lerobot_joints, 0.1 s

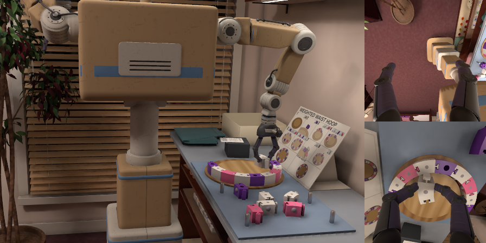R joints -2 92 -65 111 -24 -17 0, 109 -513 876, 1 1 -100, -14 99 1, 28, tips 0 -20 145, 0 24 146. L joints 147 40 -112 121 -84 44 -105, 297 279 1289, 0 0 -100, 0 -100 0, 126, tips 0 75 146, 0 -74 147. Torso joints 663. Base. Camera -1326 162 1390, 95 -21 -23, -21 -98 4
{"right_j1.pos": -1.5, "right_j2.pos": 92.0, "right_j3.pos": -65.4, "right_j4.pos": 110.8, "right_j5.pos": -23.5, "right_j6.pos": -16.9, "right_j7.pos": 0.1, "right_grip.pos": 22, "right_thumb_x.pos": 0.0, "right_thumb_y.pos": -20.5, "right_thumb_z.pos": 144.9, "right_index_x.pos": 0.0, "right_index_y.pos": 24.1, "right_index_z.pos": 145.9, "left_j1.pos": 146.7, "left_j2.pos": 40.2, "left_j3.pos": -112.3, "left_j4.pos": 120.8, "left_j5.pos": -83.7, "left_j6.pos": 44.2, "left_j7.pos": -105.4, "left_grip.pos": 100, "left_thumb_x.pos": 0.0, "left_thumb_y.pos": 74.6, "left_thumb_z.pos": 146.0, "left_index_x.pos": 0.0, "left_index_y.pos": -74.0, "left_index_z.pos": 146.6, "t1.pos": 663.3, "forward.pos": 0.0, "left.pos": 0.0, "turn_left.pos": 0.0}

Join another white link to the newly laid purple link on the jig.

{"right_j1.pos": 5.4, "right_j2.pos": 87.4, "right_j3.pos": -57.9, "right_j4.pos": 99.4, "right_j5.pos": -37.8, "right_j6.pos": -10.2, "right_j7.pos": -4.7, "right_grip.pos": 10, "right_thumb_x.pos": 0.0, "right_thumb_y.pos": 10.9, "right_thumb_z.pos": 127.8, "right_index_x.pos": 0.0, "right_index_y.pos": -22.4, "right_index_z.pos": 118.2, "left_j1.pos": 146.7, "left_j2.pos": 40.2, "left_j3.pos": -112.3, "left_j4.pos": 120.8, "left_j5.pos": -83.7, "left_j6.pos": 44.2, "left_j7.pos": -105.4, "left_grip.pos": 100, "left_thumb_x.pos": 0.0, "left_thumb_y.pos": 74.6, "left_thumb_z.pos": 146.0, "left_index_x.pos": 0.0, "left_index_y.pos": -74.0, "left_index_z.pos": 146.6, "t1.pos": 663.3, "forward.pos": 0.0, "left.pos": 0.0, "turn_left.pos": 0.0}
